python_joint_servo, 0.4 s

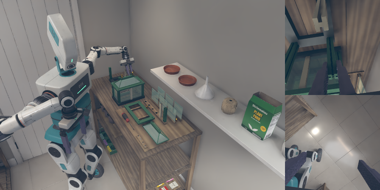R joints 159 73 -130 119 -62 105 -137, 320 -349 342, 0 0 -100, 0 -100 0, 128. L joints 95 112 -106 56 -53 85 77, 205 698 132, 39 -36 -85, 68 73 0, 20. Torso joints 395. Base. Camera 888 -999 1159, -26 79 -56, 95 32 0
right.servo_j([2.777, 1.275, -2.272, 2.083, -1.075, 1.835, -2.384])
right.gripper.move(0.128)
left.servo_j([1.652, 1.949, -1.854, 0.982, -0.924, 1.488, 1.345])
left.gripper.move(0.020)
torso.move(0.395)
base.move(0.000, 0.000, 0.000)

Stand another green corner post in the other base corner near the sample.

left.servo_j([1.656, 1.947, -1.876, 0.979, -0.915, 1.476, 1.336])
left.gripper.move(0.000)
base.move(0.000, 0.000, -0.001)
